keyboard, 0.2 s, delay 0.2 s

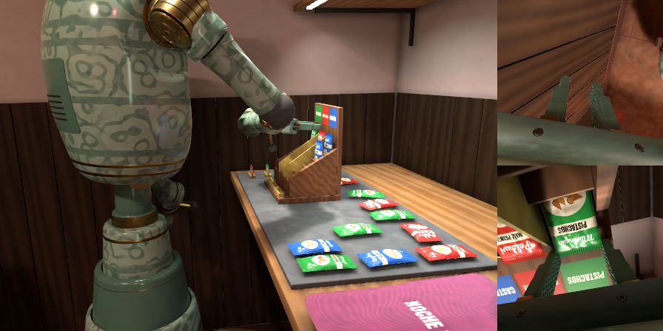R 212 165 1294, 98 10 15, -15 0 99, 53. L -314 532 1348, -25 80 55, -5 56 -83, 26. Base. Camera 1179, 0 22 98, 100 2 0

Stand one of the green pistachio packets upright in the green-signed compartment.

R> f1 s1 z4
